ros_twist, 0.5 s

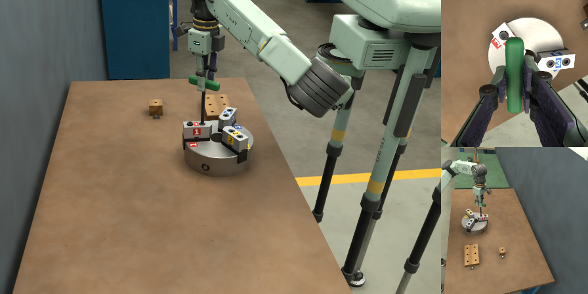R 596 1 1062, 0 0 -100, -61 -79 0, 17. Base. Camera 745 1013 1544, -16 -82 -55, -99 16 5

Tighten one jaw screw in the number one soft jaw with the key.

twist: {linear: {x: 0.005, y: 0.001, z: -0.001}, angular: {x: 0.01, y: -0.01, z: -2.19}}
gripper: {position: 0.000}
cmd_vel: {linear: {x: 0.000, y: 0.000}, angular: {z: 0.000}}
